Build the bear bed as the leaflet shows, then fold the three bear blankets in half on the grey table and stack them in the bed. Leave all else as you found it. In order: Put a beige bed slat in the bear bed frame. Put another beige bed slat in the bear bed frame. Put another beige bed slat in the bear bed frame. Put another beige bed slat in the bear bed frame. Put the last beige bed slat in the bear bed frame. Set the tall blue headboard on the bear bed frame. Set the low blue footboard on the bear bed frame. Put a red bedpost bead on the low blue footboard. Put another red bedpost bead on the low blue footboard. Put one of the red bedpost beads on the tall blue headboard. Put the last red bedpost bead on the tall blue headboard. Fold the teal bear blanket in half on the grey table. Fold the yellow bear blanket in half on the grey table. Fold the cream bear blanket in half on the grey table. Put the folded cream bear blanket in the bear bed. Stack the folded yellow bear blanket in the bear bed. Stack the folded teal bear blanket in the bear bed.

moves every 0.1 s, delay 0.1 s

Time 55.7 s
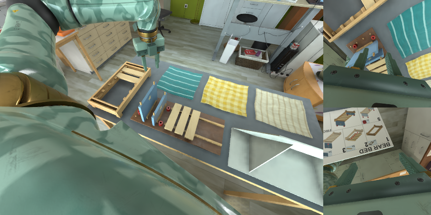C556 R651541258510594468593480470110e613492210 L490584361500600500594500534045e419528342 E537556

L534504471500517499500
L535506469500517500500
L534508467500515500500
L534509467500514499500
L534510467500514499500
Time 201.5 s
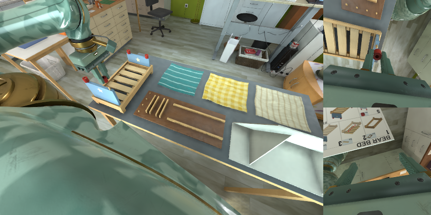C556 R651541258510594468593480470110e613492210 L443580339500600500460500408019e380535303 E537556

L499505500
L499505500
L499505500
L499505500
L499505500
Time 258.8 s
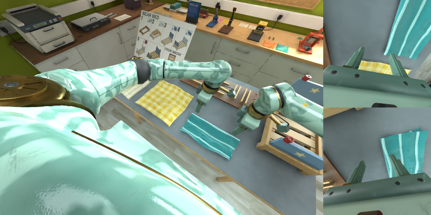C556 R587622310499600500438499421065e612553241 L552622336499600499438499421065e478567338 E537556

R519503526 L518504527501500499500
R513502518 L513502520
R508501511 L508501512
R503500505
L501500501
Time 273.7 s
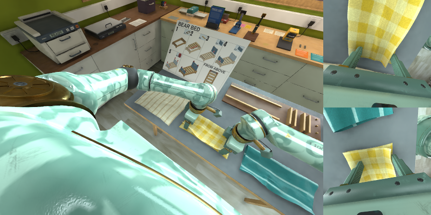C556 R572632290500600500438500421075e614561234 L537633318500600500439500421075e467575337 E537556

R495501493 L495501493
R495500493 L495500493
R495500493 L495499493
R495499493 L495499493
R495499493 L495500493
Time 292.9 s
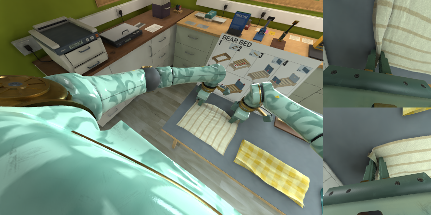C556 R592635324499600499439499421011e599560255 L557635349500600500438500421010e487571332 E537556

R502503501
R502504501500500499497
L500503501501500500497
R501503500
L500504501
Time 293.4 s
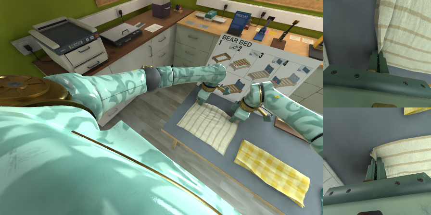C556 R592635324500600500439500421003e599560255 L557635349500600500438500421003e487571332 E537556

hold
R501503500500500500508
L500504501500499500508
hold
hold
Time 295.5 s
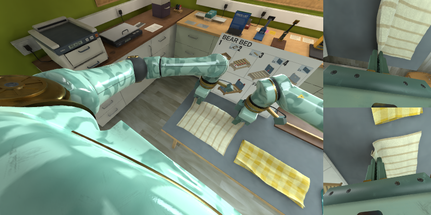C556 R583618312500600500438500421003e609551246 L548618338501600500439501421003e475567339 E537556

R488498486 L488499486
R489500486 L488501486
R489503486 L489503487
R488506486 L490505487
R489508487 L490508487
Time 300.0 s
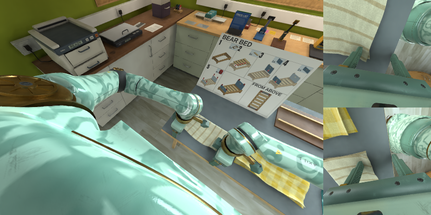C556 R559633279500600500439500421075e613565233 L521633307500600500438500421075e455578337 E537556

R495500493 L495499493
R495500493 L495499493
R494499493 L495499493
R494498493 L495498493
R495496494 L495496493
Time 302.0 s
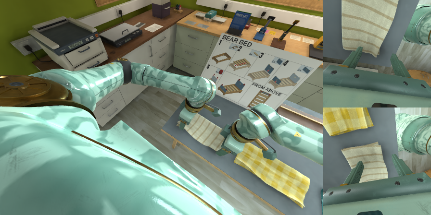C556 R565621288500600500439499421075e614556236 L530621314499600500438499422075e463570341 E537556

R518502524 L521502523
R518502524501500499500 L521502522
R519502525 L520502522
R518502524 L519502521
R513501517 L515501516
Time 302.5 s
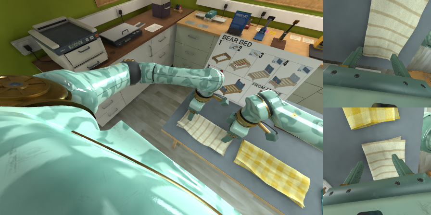C556 R575622302500600500439500421075e612555241 L542622326499600500438499422075e469570339 E537556

R508501510 L509500509
R503500504 L504500503
L501500501
R500499500
hold
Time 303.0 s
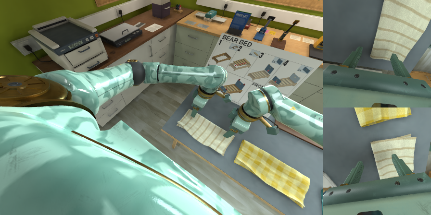C556 R578622306500600500439500421075e611555243 L545623330500600500438500422075e473570338 E537556

R500500499500500500465 L499500499500499500465
R499502499 L499502499
R499505499 L500505499499500500500
R499510498499500501500 L500510499
R499515497 L499514500499500500500
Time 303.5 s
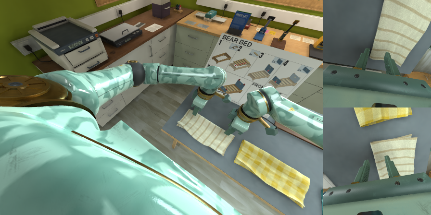C556 R578624306500600500439500421040e611555243 L545625329500600499438499421040e473571338 E537556

R498517498499501501500 L499516499
R498516499 L499515499500499500500
R499511499 L499512499e500509494
R500507499 L500507499500500500500e501507495
hold
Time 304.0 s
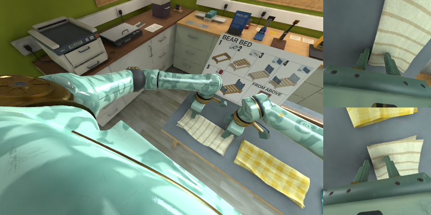C556 R577632305499600498438498421040e609560243 L545632329499600498439498421040e473575336 E537556

L500501500
hold
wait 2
R499501500 L500500500
R499502500 L499502500
R500503499 L499503499
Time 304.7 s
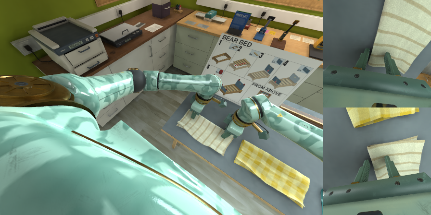C556 R577633305499600499438498421040e609561243 L545633329499600498439498421040e473576335 E537556

R500503499 L500503499
R500503499 L500503499
R499503500 L500503500
R499503500 L499503500
R500503500 L499502500
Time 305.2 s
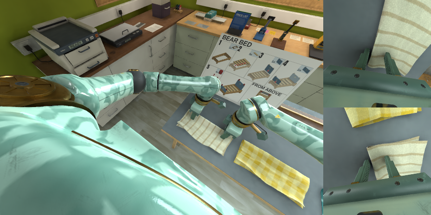C556 R577635305499600499438498421040e608562243 L545635329499600498439498421040e473577334 E537556

R500503499 L499503500
hold
hold
R499503499500500500497 L499503499500500500497
hold
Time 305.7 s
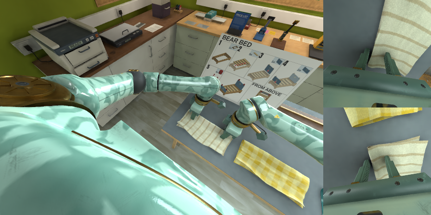C556 R577635305499600498438498421039e608562243 L545635329499600498439498421039e473577334 E537556

R499503499500500500497 L498503499500500500497
R499503498 L498503498
R499502498500500500497 L499503499501500500497
L498503498
R499503499500500499497 L498503499500500500497
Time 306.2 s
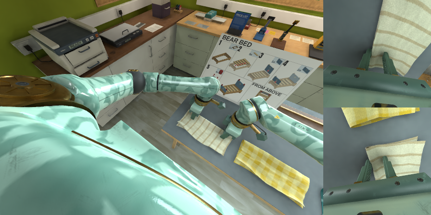C556 R577635304498600498438497421030e608562243 L545635329499600498439498421030e472577335 E537556

R499503498 L498503498
R499502498500500500497 L498503499500500500497
L498503498
R499503498500500500497 L498503499500500501497
R498503497 L498503498
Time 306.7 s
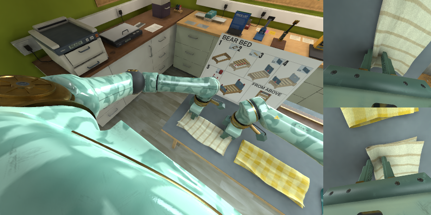C556 R576635304499600498438498421023e608562242 L544635328499600498439498421021e472578335 E537556

R498503497500500500497 L498503498500500500497
R498503497
R498503497500500500497 L498503498500500500497
L497503498
R499503497499500500497 L497503498500500501497
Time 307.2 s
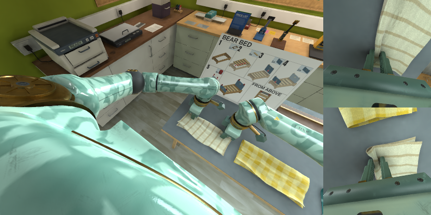C556 R576635303499600499438499421018e609562242 L544635327500600498439498421016e472578335 E537556

R498503496
R499503497500500500497 L498503498500500500497
R499502497
R499503497499500500497 L497503498500500500497
R498503496 L497503497
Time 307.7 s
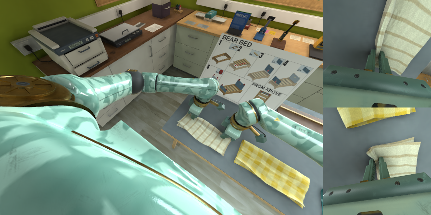C556 R575635303499600499439498421010e609562241 L543635327500600498439498421009e471578335 E537556

L497503497500500501500
R498503496500500500497 L497503497
L497503497
R498503496
L498503498
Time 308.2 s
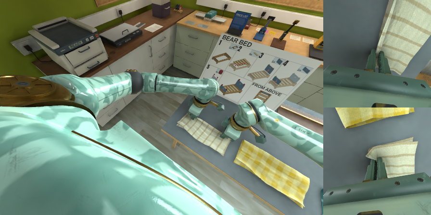C556 R575635302499600500439499421005e609562241 L543635326500600498439498421009e471578335 E537556

L498503498
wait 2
R499503497499500500497 L498503498500500500497
R499502496
R498500495 L498501498
R498497494 L497498496500500501500
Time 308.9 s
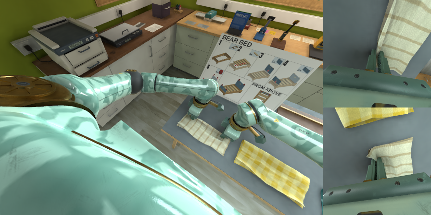C556 R574635302499600499439499421002e609562241 L543635326500600498439499421008e470578335 E537556

R497491493 L494492493
R495485492500500500505 L493486492500500500497
R493482491 L493483491501500500500
R493482490 L493482491
R494482491 L494482492500500500505
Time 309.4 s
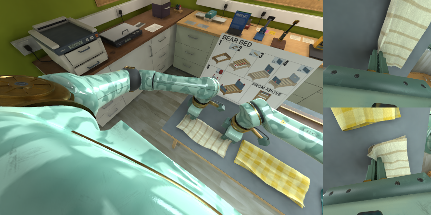C556 R572628298499600499439499421002e612559239 L540629322500600500439499421002e468574338 E537556

R494484492 L494484492500500500500
R495488494 L495487493
R497492496 L497492496
R499496498 L499496498
hold
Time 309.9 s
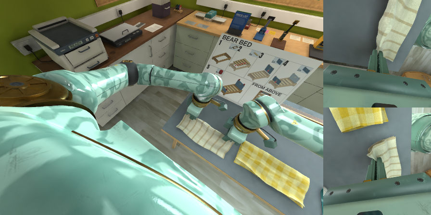C556 R569622295499600499439499421002e613556238 L538622319500600500439500421002e468571340 E537556

hold
R498497497500500499500 L498497498
R496492495 L496492496
R494486492 L494485492
R491480489 L492480488501500500500
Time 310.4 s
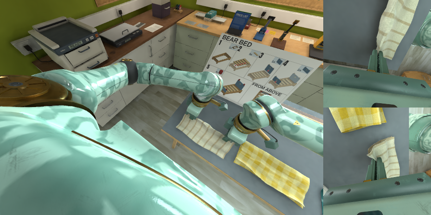C556 R569620294500600499439499421002e613555238 L537620318500600500439500421002e467570340 E537556

R490477487 L490477487
R490478487500500499500 L491478488500501500500
R493484491 L493483490
R495490494500500500500 L496490494e501496502
L498495497
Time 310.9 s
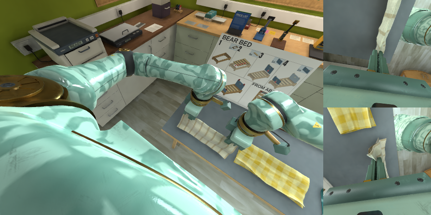C556 R564610288501600500438500421002e615550238 L532610312500600501438501421002e467562344 E537556

hold
hold
L500500500
hold
hold
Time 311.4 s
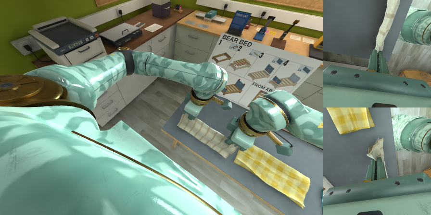C556 R563608287501600500438500421002e615549238 L532608311500600500438500421002e467562344 E537556

hold
L501500500
hold
L500500499
hold
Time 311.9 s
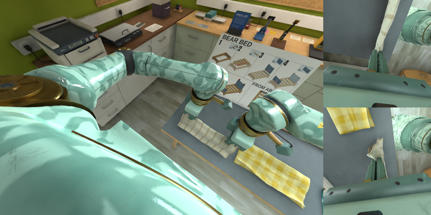C556 R563608287501600500438500421002e615549238 L532609312500600500438500421002e467562344 E537556

hold
hold
hold
hold
hold
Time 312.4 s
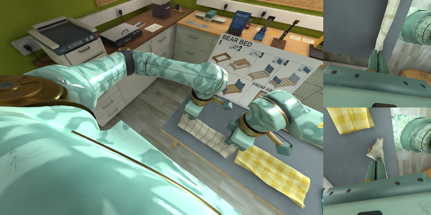C556 R563608287501600500439500421002e615549238 L532609311500600500438500421002e467562344 E537556

hold
R500495500 L500495500
R500489500 L500490500
R500481499 L500481500
R499473499 L500473499
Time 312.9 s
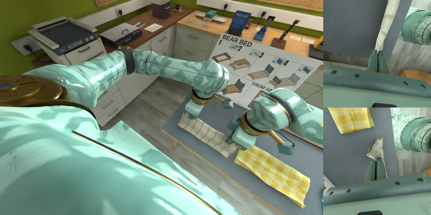C556 R564605287501600500439500421002e616547238 L532606311500600500438500421002e468558345 E537556

R499466500 L500465499
R500462500 L500461499
R500460500 L500460499499499500500e504470504
R500460500500500500500 L500460499e503471503
R499460500 L500460500e502468502
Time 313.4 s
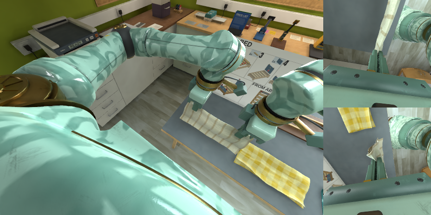C556 R563588287501600500439500421002e616538238 L532589311500600500439500421002e470545347 E537556

R500461500 L500460500e501466501
R500465500 L500464499e503472499
R500470499 L500470499e501477499
R500478500 L500478500
R500487500 L499486500
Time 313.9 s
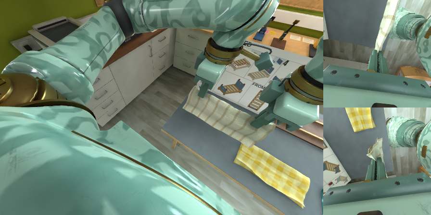C556 R563568287500600500439500421002e616525239 L532569311500600500439500421002e471529347 E537556

R499494500 L499494499
hold
L500500500
hold
R500500499
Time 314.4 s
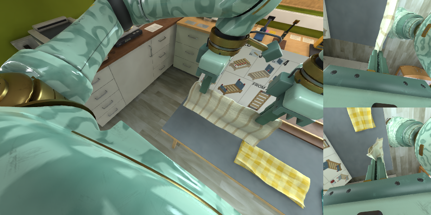C556 R563565287500600500439500421002e615523239 L532565311500600500439500421002e470526347 E537556

hold
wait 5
B500498500
B500495500
B500492500
B500488500
